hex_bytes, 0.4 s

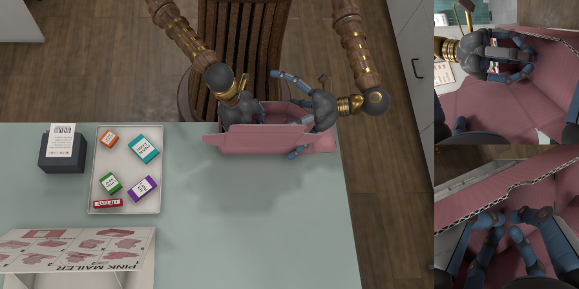R 153 1178 565, 40 91 -13, 39 -29 -87, 16, tips 0 -16 174, 19 0 177, 0 19 177, -17 0 175. L 230 1084 571, -93 38 2, 28 66 70, 195, tips 0 133 163, 133 0 165, 0 -135 163, -141 1 160. Base. Camera 2040, 3 92 40, 100 -4 0

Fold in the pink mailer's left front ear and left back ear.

7F57F682A800800800DD88007E880E81C80080C80082280B7EF80180D79784568C8347C97EC0008008008008008008007FC80180C8177FE80B800800800
